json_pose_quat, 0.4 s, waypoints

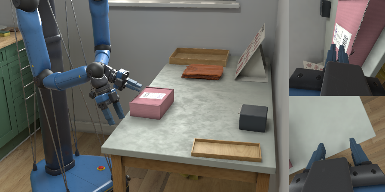R 534 -149 832, 43 6 -90, 15 -99 0, 62. L 415 137 865, 88 33 -33, -31 -11 -94, 9. Base. Camera 1614 -1221 1530, -61 71 -37, 77 64 -3
{"right": {"position": [0.534, -0.149, 0.832], "rotation": [0.017, -0.972, -0.072, -0.223], "gripper": 0.062}, "left": {"position": [0.415, 0.137, 0.865], "rotation": [0.476, -0.669, 0.467, -0.327], "gripper": 0.009}, "base": [0.000, 0.000, 0.000]}

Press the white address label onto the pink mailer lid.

{"left": {"position": [0.479, 0.160, 0.867], "rotation": [0.331, -0.750, 0.525, -0.229], "gripper": 0.000}}
